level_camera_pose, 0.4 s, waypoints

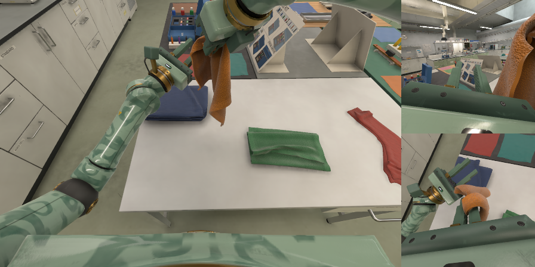R 22 186 364, -33 76 55, 86 0 51, 5. L -20 238 471, 62 -25 75, 78 30 -55, 27. Base. Head 0 55. Camera 1415, 0 82 57, 100 0 0
R506547341467576555586500551005 L495560368562475575578530445027 B500500500 E500500

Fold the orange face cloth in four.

R506546341467576556586500551000 E500499
